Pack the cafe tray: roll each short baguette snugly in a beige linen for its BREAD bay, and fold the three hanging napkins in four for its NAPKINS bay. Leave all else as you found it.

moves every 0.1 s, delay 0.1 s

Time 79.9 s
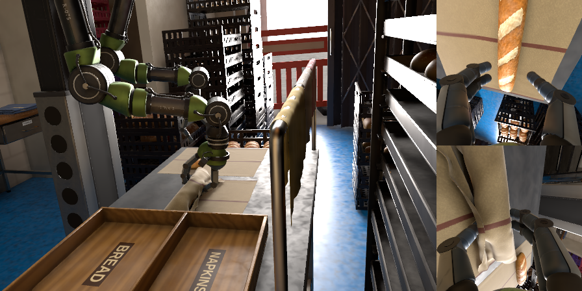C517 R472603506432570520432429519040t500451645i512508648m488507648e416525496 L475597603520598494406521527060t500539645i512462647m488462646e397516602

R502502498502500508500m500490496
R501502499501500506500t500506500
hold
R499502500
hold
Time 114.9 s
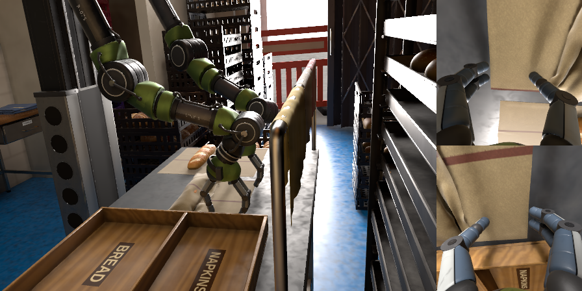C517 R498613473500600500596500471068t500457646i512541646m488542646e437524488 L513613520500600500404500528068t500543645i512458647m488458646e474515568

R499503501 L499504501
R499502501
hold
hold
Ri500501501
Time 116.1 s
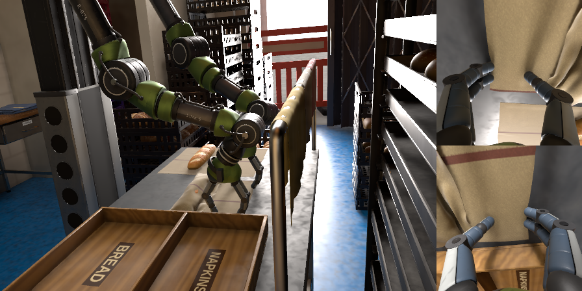C517 R498614473500600500596500472047t500467646i512532647m488531647e439523488 L513614520500600500404499528048t500533645i512468646m488467646e476513566

R497501501t500504499i500498499m500498499 L496502502t500498500i500501500m500501500
R497502501t500507498i500495499m500495499 L496502502t500495499i500503500m500504500
R497501501t500508498i500494499m500494499 L496501502t500492498i500506499m500506499
R497501501 L496501503
R497500502 L495501503
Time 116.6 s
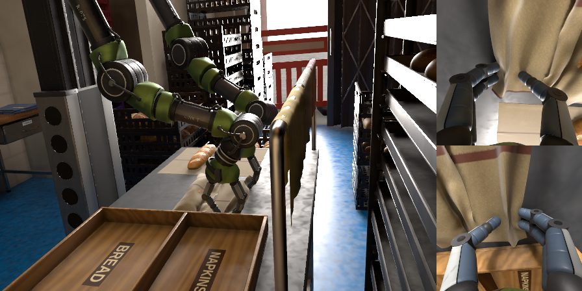C517 R497614473500600500596500472026t500479644i512522646m488521646e437524488 L512614520500600500404499528028t500522644i512478646m488476646e476514566

R496500502t500504499i500496499m500496499 Lt500496499i500504499m500505499
R496500502t500504500i500496500 L496500502t500496500i500504500
R496500501i500497500 L496500502
R497499501t500501500i500499500m500499500 L496500502m500502500
R497500501t500499501m500499501 L496500502
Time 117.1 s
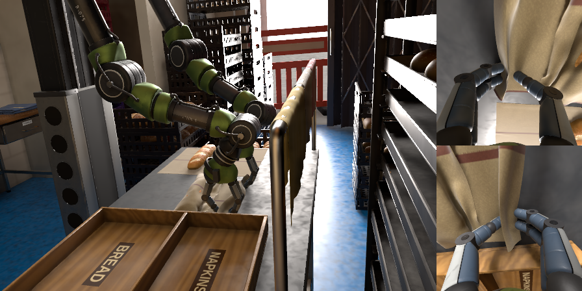C517 R496614473501600500596499472016t500484643i512517645m488517645e436524489 L511614521500600501404499528016t500516643i512483645m488482645e474515568

R497500502i500501501m500500501 L496500502t500501501m500501501
R496499502t500498501m500501501 L496500502t500502501i500500501m500500501
L496500502
R497500501t500498501 Lt500502501
Rt500498501
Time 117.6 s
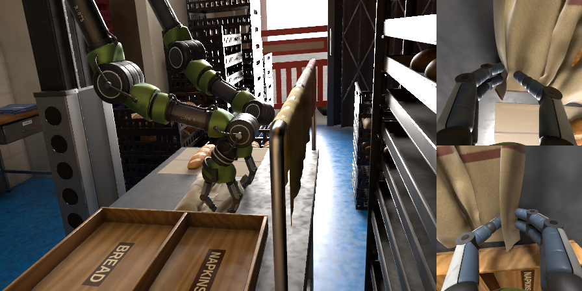C517 R495614474501600500596499471017t500483644i512518646m488517646e434525489 L510614521500600500404499528016t500516644i512483646m488483646e473516569

Li500500501m500499501
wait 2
Ri500501500
Rt500502500i500498500m500498500 Lt500497499i500502499m500502499
Rt500507498i500494498m500494498 Lt500492497i500506498m500506498
Rt500512496i500490497m500490497 L498501501500500500500t500488495i500510496m500510496
R499500501t500512496i500490497m500490497 L499500501500500499500t500489496i500510497m500509497
Ri500492498m500492498 Li500507498m500507498
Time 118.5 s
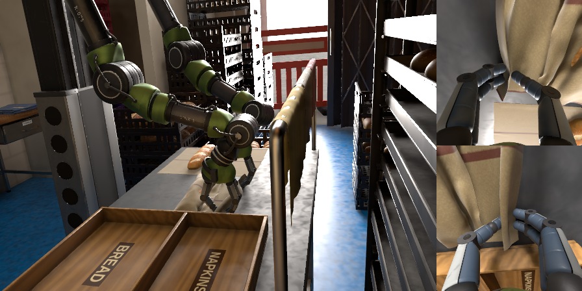C517 R495614474500600500596500471007t500489643i512513645m488512644e434525489 L509614521499600501404499528005t500510642i512488644m488488644e472516569

Rt500505498i500494499m500494499 L499499501499500499500t500496499i500505499m500505499
Rt500505498i500495499m500495499 Lt500496499
Rm500495499 L499499501499500499500t500495499i500505499m500504499
Rt500506498i500495498m500494498 Lm500505499
R499499500499500499500 L499500501500500499500t500494498
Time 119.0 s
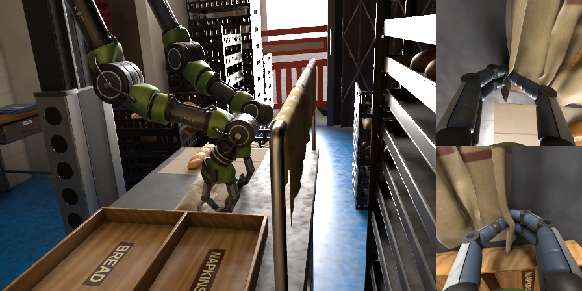C517 R495614474501600500596499472000t500494641i512506644m488507644e434525489 L509614521501600500404501528000t500505641i512493644m488492644e471517570

L499500501500500499500i500506498m500506498
R499499501t500507497i500495498 Lt500493497
Li500507498m500506498
hold
hold
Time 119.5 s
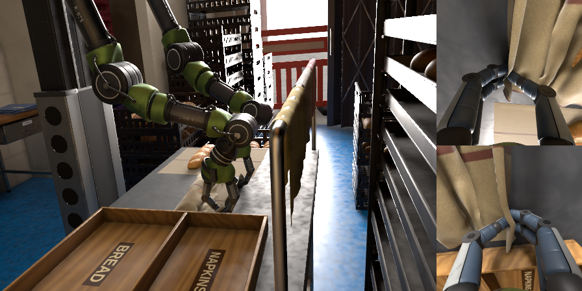C517 R495614474501600499596498472000t500494642i512506644m488507644e433525489 L509614521502600500404502528000t500505642i512493645m488493644e471517570

Lm500507498
Li500507497
Lt500492497
Rm500493498
Lm500507497
Ri500494498 L499499501500500499500i500508497
R499498501500500499500 L499498501
R499496501500500498500 L498496501499500498500t500491496
R498494501499500497500t500508497 L498494501499500497500m500508497
R497492501499500497500m500493497 L496492502499500497500
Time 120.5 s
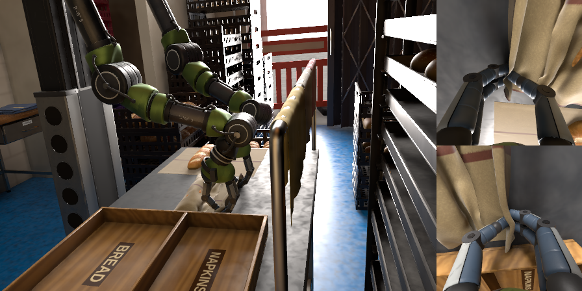C517 R495614474502600499596498472000t500494642i512506644m488506645e433525490 L509614521503600499404503528000t500505643i512494645m488493645e470518571

R497490501499500496500 L496490502499500496500
R496490502499500495500i500493498 L495489502498500496500
R495489502498500495500 L495488502498500495500
R494488503498500494500t500508496i500493497m500492497 L493487503498500494500
R493487503498500494500t500509496 L492486503498500493500
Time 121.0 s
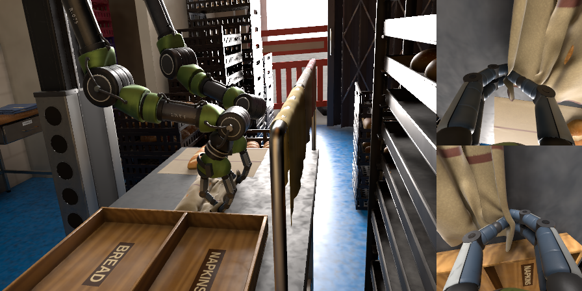C517 R494610474508600498595491472000t500494643i512506645m488506645e426527491 L508610522509600497404509528000t500505643i512494645m488493645e464522576

R491487503498500493500 L491487504498500493500
R490487503498500493500 L490487504498500493500
R489487504497500493500i500493497 L488487504498500494500
R488487504498500494500 L487487505498500494500
R486487505498500494500 L485487505498500494500
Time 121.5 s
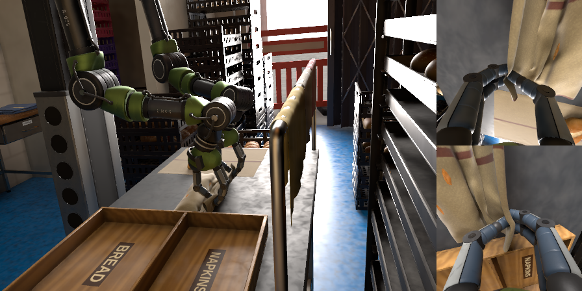C517 R491605475518598495594481472000t500494643i512506645m488506645e415528494 L504604523518598495406519528000t500505643i512494645m488493645e455526584

R485487505498500494500 L484488506498500494500
R483488506498500494500 L482489506498500494500
R482490506498500494500 L482491506498500494500
R481493506498500495500 L482494506
R481496506498500496500 L482496506499500496500
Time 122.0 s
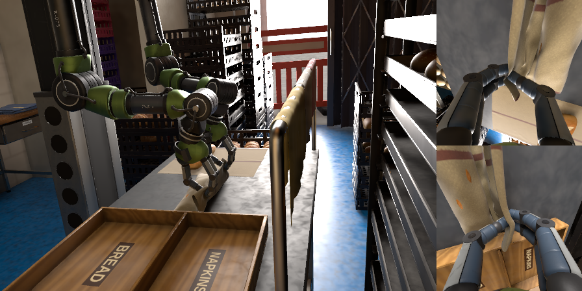C517 R484600477526596492592472473000t500494643i512506645m488506645e403529497 L498600525527596492408528527000t500505643i512494645m488493645e446528592

R481497506499500497500 L482498506
R481498506499500498500 L481499507499500498500
R481498507499500498500 L481499506499500498500
R481499507499500498500 L480499507
R480499507 L481499507
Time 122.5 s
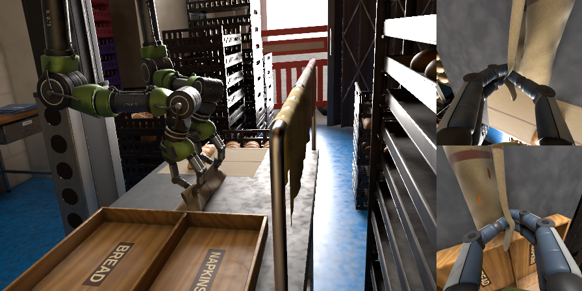C517 R477598479531595490591468473000t500494643i512506645m488506645e392528500 L490599527531595491409532527000t500505643i512494645m488493645e441529598

R480500506 L481500507499500499500
R481501506500500499500 L482501506
R481502506 L481502506
R481503507 L482503506
R481505506 L481505506
